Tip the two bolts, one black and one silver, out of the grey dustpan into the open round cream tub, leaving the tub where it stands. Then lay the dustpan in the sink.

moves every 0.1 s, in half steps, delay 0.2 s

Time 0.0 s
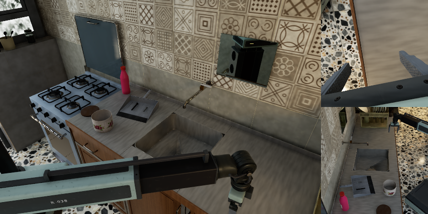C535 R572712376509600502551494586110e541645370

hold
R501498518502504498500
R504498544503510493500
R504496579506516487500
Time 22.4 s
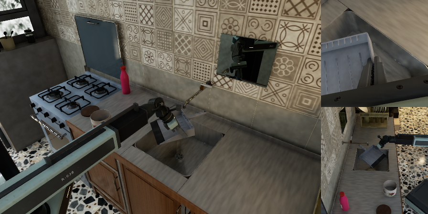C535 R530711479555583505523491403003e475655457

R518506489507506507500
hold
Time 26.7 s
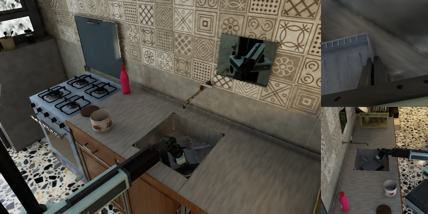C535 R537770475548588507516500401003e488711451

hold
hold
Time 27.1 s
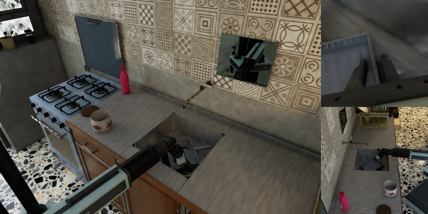C535 R537770475548588508516500401033e488711451

hold
R498500500
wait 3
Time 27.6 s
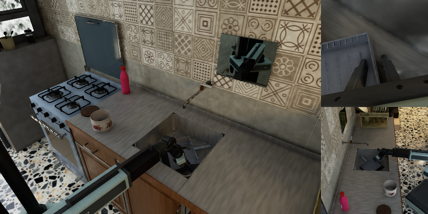C535 R537770475548588508516500401033e488711451

R500498500
R500490500e500490500
R500478500e500478502
R500464500e500466502
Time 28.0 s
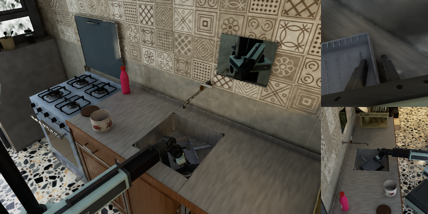C535 R537769475548587508516500401033e488711451

R500454500e498458500
R500446500e494454499
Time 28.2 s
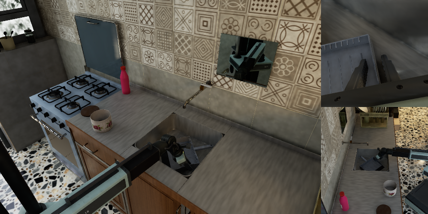C535 R537767475548587508516500401033e488709451

R500440500e491456498
R500446500e496456499
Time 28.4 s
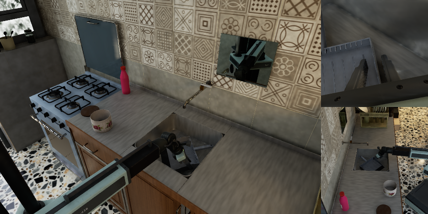C535 R537761475548587508516500401033e488704451

R500446500e498456500
R500448500e500456500
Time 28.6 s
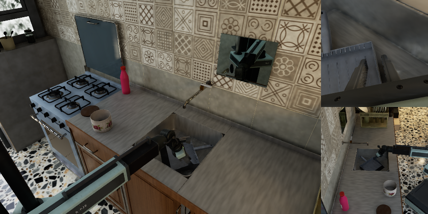C535 R537756475549587509516500401033e487699451

R500446500e498456500
R500448500e500456500
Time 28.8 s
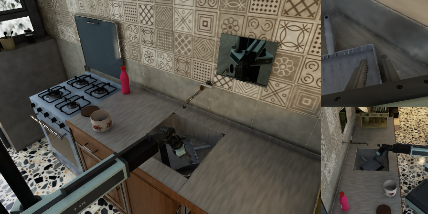C535 R537751475549587508516500401033e487694451

R500446500e498456498
R500448500e500456500
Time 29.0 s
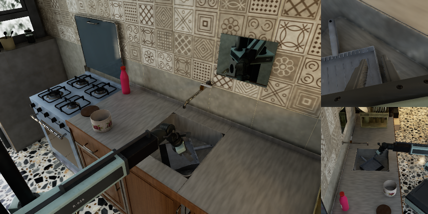C535 R537746475549587508516500401033e487689451

R500448500e500456500
R500448500e500456498
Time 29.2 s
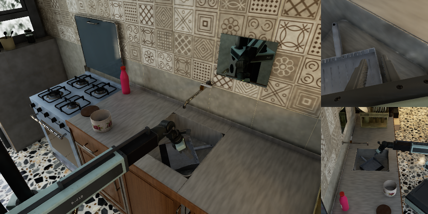C535 R537741475549587508516500401033e487684451

R500448498e500456498
R500448498e500456498
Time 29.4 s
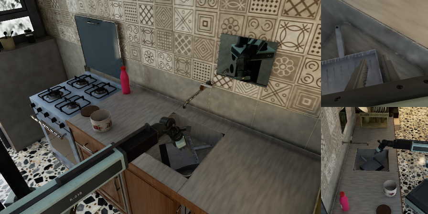C535 R537736475549587508516500401033e487679451

R500452500e502456500
R500460500e509456502
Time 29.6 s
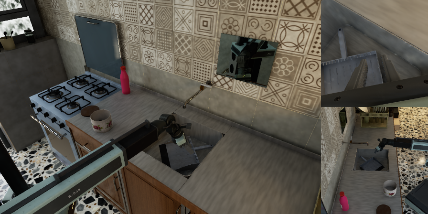C535 R537731475549587508516500401033e487674451

R502474500e507470503
R500488500e502488502
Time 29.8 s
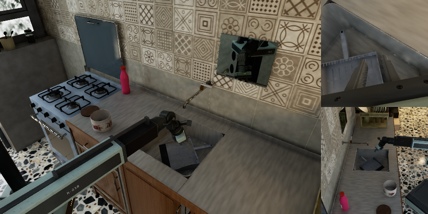C535 R537726475548587508516500401033e487669451

hold
hold
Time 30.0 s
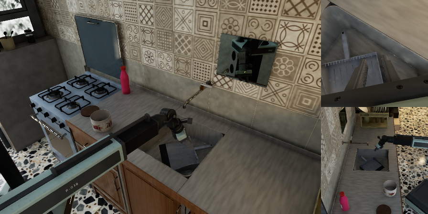C535 R537724475548588508516500401033e488665451

hold
hold
